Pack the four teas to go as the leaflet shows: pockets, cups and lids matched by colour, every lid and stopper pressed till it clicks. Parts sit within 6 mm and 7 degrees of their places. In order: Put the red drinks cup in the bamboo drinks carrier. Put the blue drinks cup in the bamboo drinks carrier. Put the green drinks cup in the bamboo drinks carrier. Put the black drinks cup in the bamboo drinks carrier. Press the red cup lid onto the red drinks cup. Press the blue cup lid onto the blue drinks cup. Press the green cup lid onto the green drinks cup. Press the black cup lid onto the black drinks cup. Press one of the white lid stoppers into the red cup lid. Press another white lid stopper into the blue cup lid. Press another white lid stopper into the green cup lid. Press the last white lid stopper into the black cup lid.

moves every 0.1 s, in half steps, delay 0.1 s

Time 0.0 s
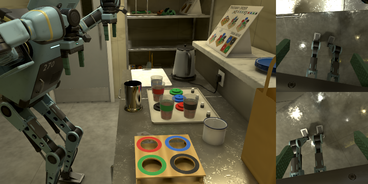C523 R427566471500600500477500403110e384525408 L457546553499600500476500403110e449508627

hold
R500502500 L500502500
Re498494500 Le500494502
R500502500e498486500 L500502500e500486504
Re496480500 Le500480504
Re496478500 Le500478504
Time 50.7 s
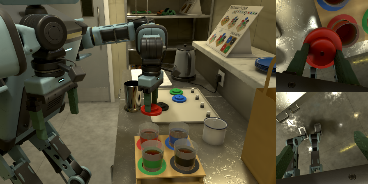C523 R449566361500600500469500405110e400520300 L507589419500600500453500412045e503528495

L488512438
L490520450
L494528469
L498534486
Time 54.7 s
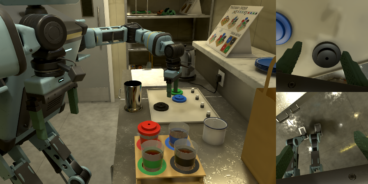C523 R449566361500600500469500405110e400521300 L539608500500600500447500415070e485538553

L535520591
L532518581500502498500
L523516561
L515510542
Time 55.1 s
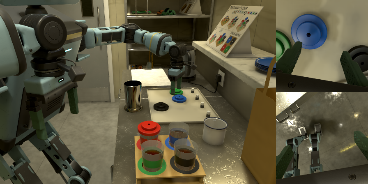C523 R449566361500600500469500405110e400521300 L546612518500600499446499416070e482540556

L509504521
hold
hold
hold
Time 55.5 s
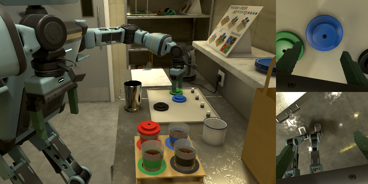C523 R449566361500600500469500405110e400521300 L548613522500600499446500416070e481540557

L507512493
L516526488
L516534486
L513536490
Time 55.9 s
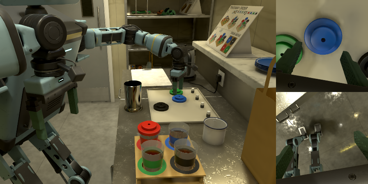C523 R449566361500600500469500405110e400521300 L550617521500600500446500416070e484542553

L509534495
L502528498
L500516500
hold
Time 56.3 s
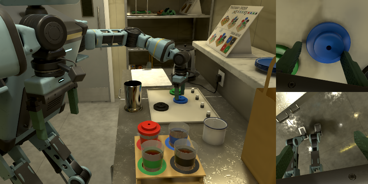C523 R449566361500600500469500405110e400521300 L551624520500600499446500416070e486545551

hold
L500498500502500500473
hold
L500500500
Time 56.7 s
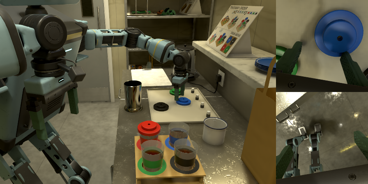C523 R449566361500600500469500405110e400521300 L551624520500600500446500416051e486545551

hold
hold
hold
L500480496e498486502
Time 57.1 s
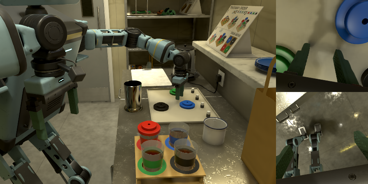C523 R449566361500600500469500405110e400521300 L551623520500600500446500416043e486545551

L501460490500500500527e502478500
L503452474498492500500
L505462458500482500500
L511472441500474500500
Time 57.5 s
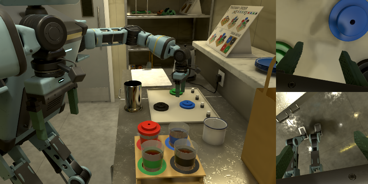C523 R449566361500600500469500405110e400521300 L552615514500600500451500413070e487541550

L510488435500470502500
L509498447500474502500
L507500463500482500500
L502500482
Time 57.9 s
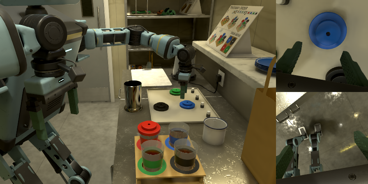C523 R449566361500600500469500405110e400521300 L554613502500600500469500405070e491541543

hold
L500500500
hold
L502502500
L510512497
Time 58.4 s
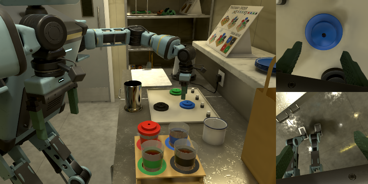C523 R449566361500600500469500405110e400521300 L554614502500600500469500405070e492541543

L519524494
L521532493
L517536494
L510534497
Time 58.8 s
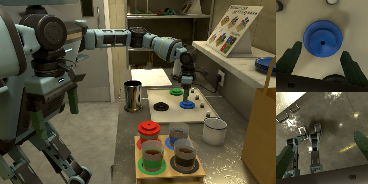C523 R449566361500600500469500405110e400521300 L558620501500600500468500405070e494544538

L504528500
L500516500e503500494
L500506500
hold
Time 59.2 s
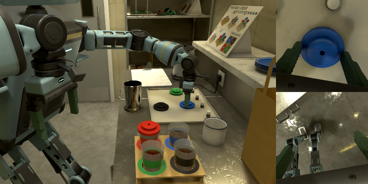C523 R449566361500600500469500405110e400520300 L559624501500600500468500405070e495545537

hold
L500500500500500500473
hold
hold
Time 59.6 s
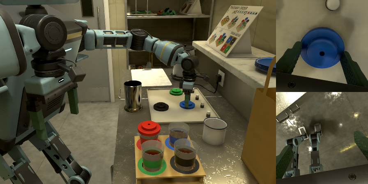C523 R449566361500600500469500405110e400520300 L558624501500600500468500405051e495545537

hold
hold
hold
L498480498
